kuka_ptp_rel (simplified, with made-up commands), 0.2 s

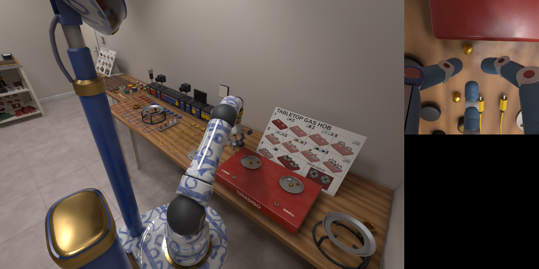R joints -27 53 9 59 -13 72 -123, 578 290 67, 1 -10 -100, -94 34 -4, 26, tips 0 -21 147, 18 11 147, -18 11 147. Torso joints 528. Base. Camera -114 -292 731, 51 65 -56, 79 -61 1

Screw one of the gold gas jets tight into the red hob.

PTP_REL {A1 -0.21, A2 1.94, A3 -0.62, A4 -2.20, A5 -0.85, A6 1.01, A7 -0.34}
GRIP(25.6)
